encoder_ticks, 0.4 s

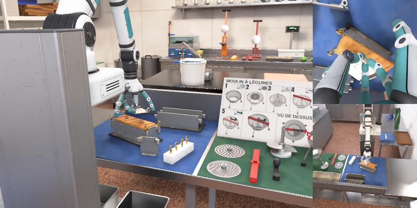R joints -6 38 120 -1 22 -43, 492 45 160, -1 -1 -100, 64 76 -1, 9, tips 0 -12 146, 89 -29 145, 7 10 146, -7 11 145, -89 -29 145. Torso joints 926. Base. Camera -588 -529 552, 88 37 -29, 38 -92 -2
1979,2483,3415,2038,2297,1559,9,0,-12,146,89,-29,145,7,10,146,-7,11,145,-89,-29,145,926,0,0,2048

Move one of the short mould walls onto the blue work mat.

1831,2450,3494,2061,2250,1844,13,0,15,124,89,-29,145,0,-15,129,2,-13,128,-90,-29,145,926,0,0,2048
